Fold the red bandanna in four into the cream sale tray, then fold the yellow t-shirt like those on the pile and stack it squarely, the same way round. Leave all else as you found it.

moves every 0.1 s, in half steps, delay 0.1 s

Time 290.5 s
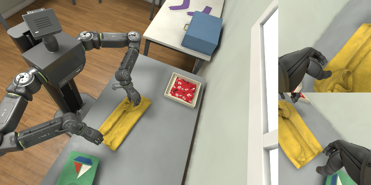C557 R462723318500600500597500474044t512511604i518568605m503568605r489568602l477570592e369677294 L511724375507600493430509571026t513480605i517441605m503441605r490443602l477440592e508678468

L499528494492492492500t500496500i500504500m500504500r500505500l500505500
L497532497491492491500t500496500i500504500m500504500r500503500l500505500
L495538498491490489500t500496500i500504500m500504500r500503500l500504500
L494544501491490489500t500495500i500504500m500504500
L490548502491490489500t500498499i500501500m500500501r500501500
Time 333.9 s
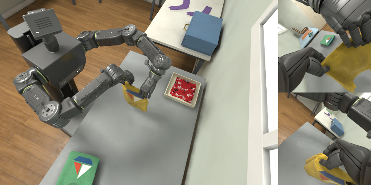C557 R498680383500600500558500582006t513532604i517550605m503549605r489546602l477546591e429658321 L524680366500600500557500582004t514466603i518450605m503450605r489454603l477453592e502649445

hold
R497498499
R497498499 L496498500
hold
R496498500
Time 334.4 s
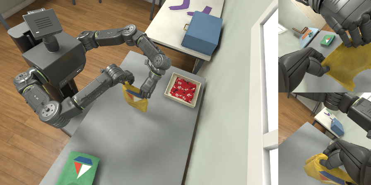C557 R498680383500600500558500582006t513532604i517550605m503549605r489546602l477546591e429658321 L524680366500600500557500582004t514467603i518450605m503450605r489454603l477453592e502649445

hold
hold
hold
hold
hold
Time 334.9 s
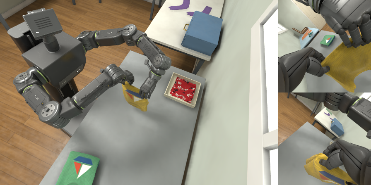C557 R498680383500600500558500582006t513532604i517550605m503549605r489546602l477546591e429658320 L524680366500600500557500582004t514467603i518450605m503450605r489454603l477453592e501649445

hold
hold
hold
hold
B500498501
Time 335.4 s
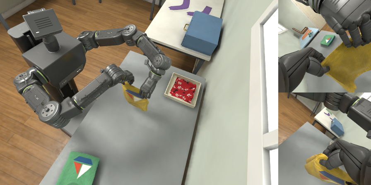C557 R498680383500600500558500582006t513532604i517550605m503549605r489546602l477546591e429658320 L524680366500600500557500582004t514467603i518450605m503450605r489454603l477453592e501649445

B500492502
B499484504
L494498496500500500500 B499476507
B499468509
B499461511
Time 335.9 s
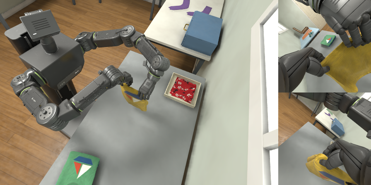C557 R496680380500600500557500582006t513532604i517550605m503549605r489546602l477546591e426658316 L522680364500600500557500582004t514466603i518450605m503450605r489454603l477453592e497649441

B499455513
B500449515
B499444516
B499439517
L495498498 B499436518
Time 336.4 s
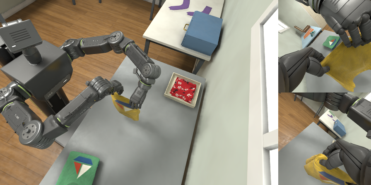C557 R483680363500600500552500585005t513532604i517550605m503549605r489546602l477546591e417658296 L510680348500600500552500585004t514466603i518450605m503450605r489454603l477453592e482649425

B499433519
B499431519
B499430520
B499430520
B499431519
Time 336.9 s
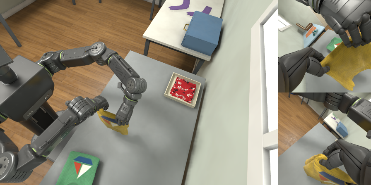C557 R466680339500600500546500589005t513532604i517550605m503549605r489546602l477546591e407658268 L495680325500600500546500589004t514466603i518450605m503450605r489454603l477453592e462649401

B499433519
B499436518
B499439517
B500443516
B500449515
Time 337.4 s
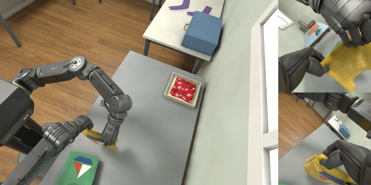C557 R452680313500600500539500592005t514532604i517550605m503549605r489546602l477546591e398658239 L482680302500600500539500592004t514466603i518450605m503450605r489454603l477453592e443649376

B499455513
B499461511
B499468509
B499476507
B499483505
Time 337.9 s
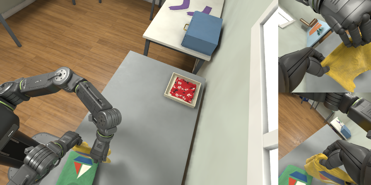C557 R444680296500600500535500594005t514532604i517550605m503549605r489546602l477546591e394658219 L474680287500600500535500594004t514466603i518450605m503450605r489454603l477453592e433649358

B500491503
hold
hold
hold
hold
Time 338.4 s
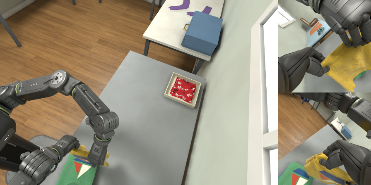C557 R443680294500600500534500594005t514532604i517550605m503549605r489546602l477546591e393658216 L473680284500600500534500594004t514466603i518450605m503450605r489454603l477453592e430649355

hold
hold
hold
hold
hold
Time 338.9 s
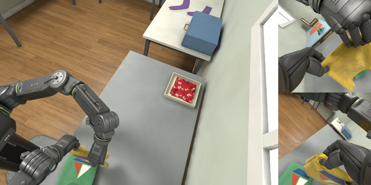C557 R443680294500600500534500594005t514532604i517550605m503549605r489546602l477546591e393658216 L473680284500600500534500594004t514466603i518450605m503450605r489454603l477453592e430649355

hold
hold
hold
hold
hold
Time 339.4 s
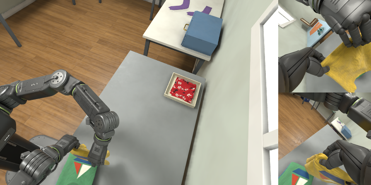C557 R443680294500600500534500594005t514532604i517550605m503549605r489546602l477546591e393658216 L473680284500600500534500594004t514466603i518450605m503450605r489454603l477453592e430649355

hold
hold
hold
hold
hold
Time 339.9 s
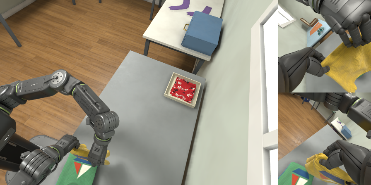C557 R443680294500600500534500594005t514532604i517550605m503549605r489546602l477546591e393658216 L473680284500600500534500594004t514466603i518450605m503450605r489454603l477453592e430649355

hold
hold
R494498496 L494498496
R479498477500496500500 L480498480500496500500
R464498453500494500500e473500453 L465498461500494500500
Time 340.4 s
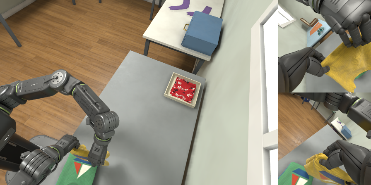C557 R443680294500600500534500594005t514532604i517550605m503549605r489546602l477546591e393658216 L473680284500600500534500594004t514466603i518450605m503450605r489454603l477453592e430649355

R452498436500492500500e459494437 L453498444500492500500
R448498427500490500500e456496434 L449498435500492500500
R451498423500490500500e454504435 L450498432500490500500
R454500424500490500500t501515494e451502439 L455500432500490500500
R457500423501490502500e448498442 L459500431500490500500
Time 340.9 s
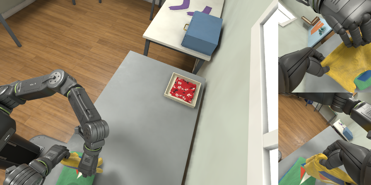C557 R435680282501600500529500596005t514532604i517550605m503549605r489546602l477546591e385657204 L465680274500600500529500596004t514466603i518450605m503450605r489454603l477453592e429647353

R458498425499490503500e448498446 L460500430500490500500
R459498422499490503500e445494450 L460498428497490499500
R461498421498492501500e444498453 L461498427497492499500
R464500419500494500500e442504453 L465500421e499508439
R469502415e441504456 L470502417
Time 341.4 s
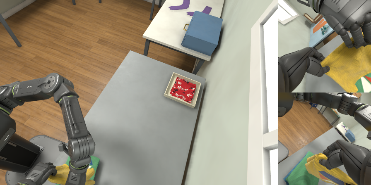C557 R426680266500600500522500597005t514532604i517550605m503549605r489546602l477546591e373657192 L457680259500600500522500598004t514466603i518450605m503450605r489454603l477453592e428644345

R474506411e438502459 L474506411500498500500
R479508409e440504463 L478508409
R482512410e442502469 L480512410
R484514415e449506472 L484514413
R487518425e457510477 L486520423
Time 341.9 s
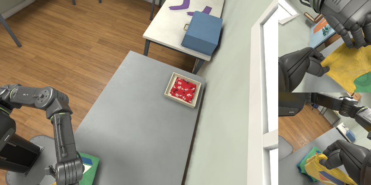C557 R421682247500600501521499598005t514532604i517550605m503549605r489546602l477546591e360657183 L452681241500600501521499598004t514467603i518450605m503450605r489454603l477453592e426646329

R487526436 L487526436e487544427
R489544450 L489546450e496554447
R491562465498500501500 L491562465e507564466
R496564486496500502500 L494566487496500500500e520558500
R500556509494500501500 L500556511494500501500
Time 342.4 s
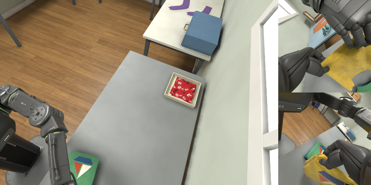C557 R419689234500600501521499598005t514532604i517550605m503549605r489546602l477546591e352661179 L450689227500600501521500598004t514467603i518450605m503450605r489454603l477453592e424655315

R504538529492500501500 L504536529491500500500
R504522540492500501500 L504522540492500501500
R507510545492500501500 L505510546492500501500
R506504548492500501500 L506504548492500501500
R508500549492500501500 L509500551492500501500
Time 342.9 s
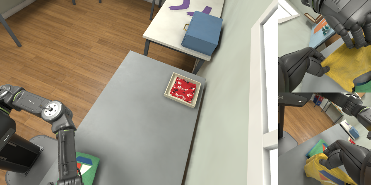C557 R420697238499600496521504598005t514532604i517550605m503549605r489546602l477546591e355663180 L451697231499600496521504598004t514466603i518450605m503450605r489454603l477453592e430660324

R508498553492500501500 L508498553492500501500
R509498555492500501500 L509498555492500501500
R509500555492500501500 L509500555493500503500
R508500553492500501500e539478529 L509502555493500503500e510508557
R507502551492500501500 L508502553492500501500
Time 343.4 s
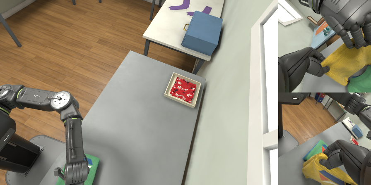C557 R422697248497599490521510597005t514532604i517550605m503549605r489546602l477546591e363660184 L453697241498599490521510597004t514466603i518450605m503450605r489454603l477453592e434662337

R507502551491500500500 L507502551490500502500
R507502551489500500500 L507502551490500502500
R507504551490500502500 L509504551490500502500
R507504551490500502500 L509504551490500502500
R509506551492500501500 L509506551490500502500
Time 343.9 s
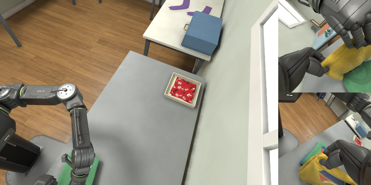C557 R424698258496599483521517596005t514532604i517550605m503549605r489546602l477546591e371655191 L455698251497599483520517596004t514466603i518450605m503450605r489454603l477453592e435665349

R508508549492500501500 L507508550490500502500
R507512550492500501500e536484541 L507512550488500503500e498522549
R507514550489500500500 L506514548488502503500
R506518548489500500500 L508518547488500503500
R508520547489500500500 L508520547488500503500
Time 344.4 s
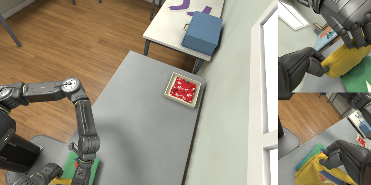C557 R426700268495597477520524595005t514532604i517550605m503549605r489546602l477546591e378652199 L457700261495597475520525595004t514466603i518450605m503450605r489454603l477453592e435669361

R507522545492500501500 L507524545488500503500
R506524543492500501500 L506526543488500503500
R507526541492500501500 L507526541487500501500
R504528540490500502500 L505528541487500501500
R505530537490500502500 L506530539486500504500
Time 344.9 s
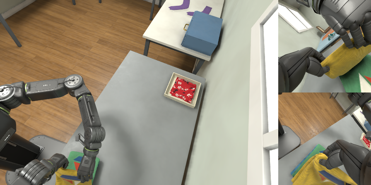C557 R428705277493595470520531593005t514532604i517550605m503549605r489546602l477546591e386651208 L459705270493594467519534592004t514466603i518450605m503450605r489454603l477453592e434676370

R505532535491500500500 L505534537486500504500
R504536533491500500500e526502543 L505536535488500503500
R504538533492500501500e526506543 L504536533488500503500
R503538531490500502500e527516543 L503538531488500503500
R502538530492500501500e526522539 L505538531488500503500
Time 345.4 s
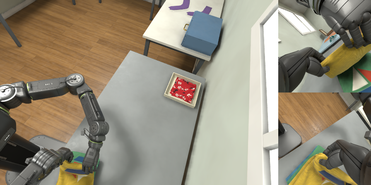C557 R430712284492593464519537591005t514532604i517550605m503549605r489546602l477546591e391652217 L460712277491591459519542589004t514466603i518450605m503450605r489454603l477453592e431684378

R503538527492500501500 L504540529488500503500
R502540525492500501500 L503540527487500501500
R502540525492500501500 L502542523487500501500
R502542523494500501500 L502542523490500502500e489532509
R503544521493500499500 L503544521490500502500e488532507
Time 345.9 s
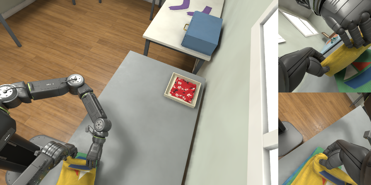C557 R431720290490590458519543588005t514532604i517550605m503549605r489546602l477546591e396656225 L462720283490586451518550584004t514466603i518450605m503450605r489454603l477453592e428692382

R502542519494500501500 L502542519490500502500e489534505
R499530513 L501530513e490530502
Le494518501
hold
R497500499499500498500
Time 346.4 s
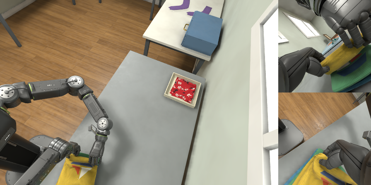C557 R432728293490588454518547586005t514532604i517550605m503549605r489546602l477546591e399659230 L463728287488583445517556581004t514466603i518450605m503450605r489454603l477453592e425698384

R497498499
hold
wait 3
L499498498
hold
hold
